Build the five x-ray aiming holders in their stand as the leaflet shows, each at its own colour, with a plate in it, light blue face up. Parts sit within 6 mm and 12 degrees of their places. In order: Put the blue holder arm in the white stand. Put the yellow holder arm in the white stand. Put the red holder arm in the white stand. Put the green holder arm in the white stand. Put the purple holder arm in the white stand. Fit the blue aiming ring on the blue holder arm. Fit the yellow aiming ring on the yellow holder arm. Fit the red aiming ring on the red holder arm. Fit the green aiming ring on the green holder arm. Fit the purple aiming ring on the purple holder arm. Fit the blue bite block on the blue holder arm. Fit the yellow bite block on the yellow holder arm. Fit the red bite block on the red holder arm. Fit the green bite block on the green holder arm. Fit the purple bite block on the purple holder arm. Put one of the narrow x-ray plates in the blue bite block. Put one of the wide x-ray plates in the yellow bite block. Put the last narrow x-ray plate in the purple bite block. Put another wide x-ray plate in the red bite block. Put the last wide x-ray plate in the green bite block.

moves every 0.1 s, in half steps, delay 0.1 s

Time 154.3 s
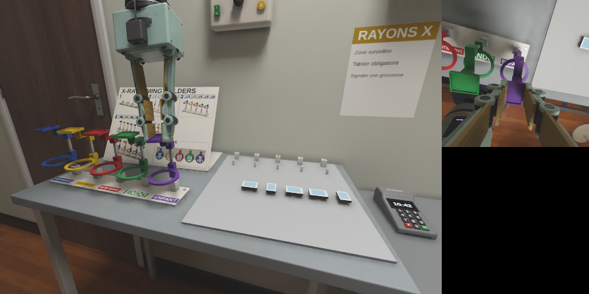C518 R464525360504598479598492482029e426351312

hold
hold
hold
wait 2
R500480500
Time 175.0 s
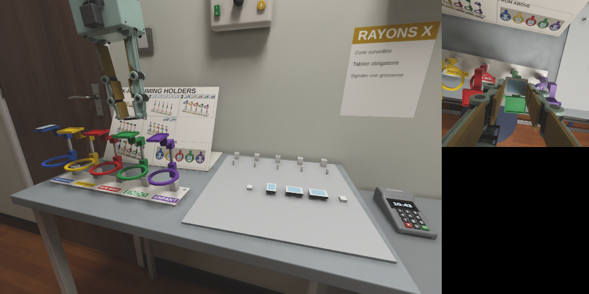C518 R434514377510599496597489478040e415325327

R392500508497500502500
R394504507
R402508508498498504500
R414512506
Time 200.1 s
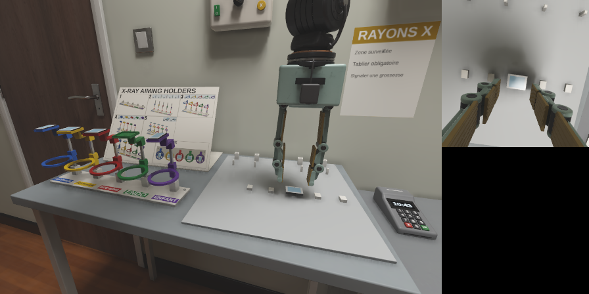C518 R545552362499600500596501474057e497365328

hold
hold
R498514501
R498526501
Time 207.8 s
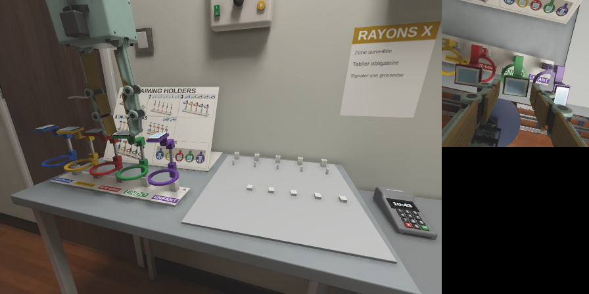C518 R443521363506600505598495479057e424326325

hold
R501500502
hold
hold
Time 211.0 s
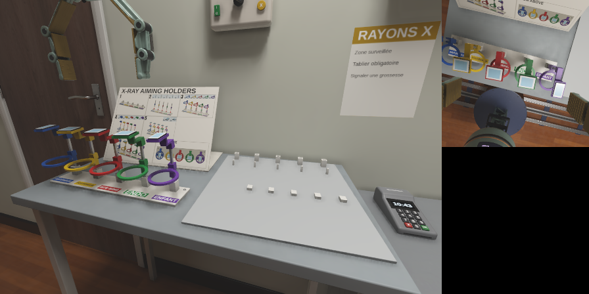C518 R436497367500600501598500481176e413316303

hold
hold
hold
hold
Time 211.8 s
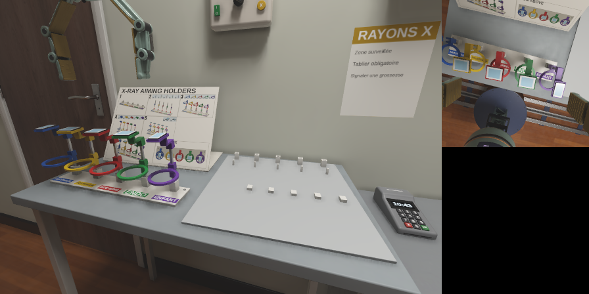C518 R436497367500600501598500481176e413316303

done
